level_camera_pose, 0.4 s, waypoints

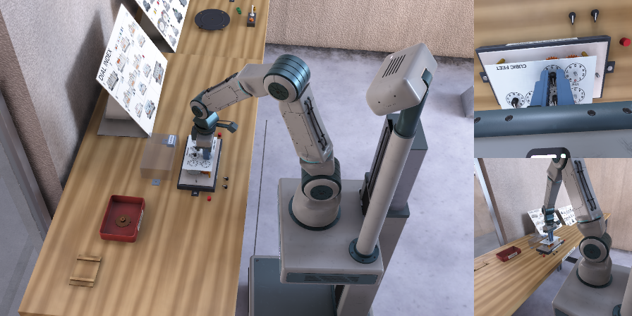R -77 1411 1249, 0 100 0, -10 0 -100, 9. Base. Camera 1489, 1 75 66, 100 -2 0
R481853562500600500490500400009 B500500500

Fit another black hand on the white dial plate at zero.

R481852562501600500490500400023
